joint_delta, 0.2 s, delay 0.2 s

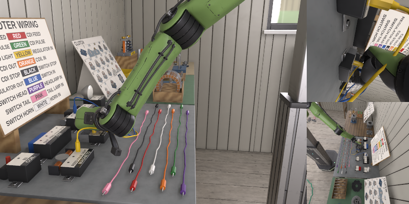R joints -33 49 55 -82 64, -76 -691 44, -93 -10 -35, 9 -99 5, 10, tips 19 28 107, 18 64 108, 6 43 75, -10 40 66. Torso joints 816. Base. Camera 731 -372 358, -95 -16 -28, -17 99 0

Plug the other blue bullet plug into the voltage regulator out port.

R521504510475482497t500504499i500500501m500502504r500500500 B500500499
